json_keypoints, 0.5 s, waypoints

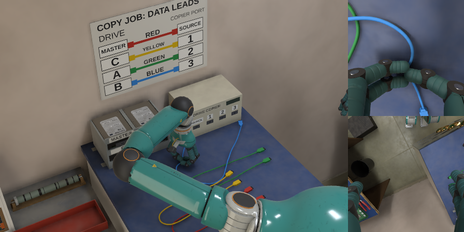R 334 -163 324, 0 0 -100, 0 100 0, 126, tips 0 -75 146, 12 74 147, -12 74 147. L 485 363 7, 0 1 -100, 54 84 1, 0, tips 0 6 130, 12 -4 131, -12 -3 131. Base. Camera -852 406 1290, 78 -1 -63, -4 -100 -4
{"right": {"points": [334.2, -163.6, 444.0, 334.1, -236.3, 323.8, 334.3, -90.2, 324.3], "thumb": [0.0, -74.9, 145.6], "index": [11.5, 73.6, 146.7], "middle": [-11.5, 73.6, 146.7]}, "left": {"points": [484.9, 361.4, 127.0, 490.8, 371.0, 7.2, 480.0, 354.2, 6.9], "thumb": [0.0, 6.4, 130.2], "index": [11.5, -4.0, 131.0], "middle": [-11.5, -3.1, 130.9]}, "base": [0.0, 0.0, 0.000]}

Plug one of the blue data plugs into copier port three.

{"right": {"points": [334.3, -163.6, 444.0, 334.2, -236.4, 323.8, 334.4, -90.3, 324.1]}, "left": {"points": [453.3, 382.1, 123.5, 458.5, 391.4, 3.6, 447.5, 374.3, 3.5], "thumb": [0.0, -7.7, 119.6], "index": [11.5, 7.7, 123.5], "middle": [-11.5, 8.2, 123.6]}, "base": [0.2, 0.0, 0.000]}
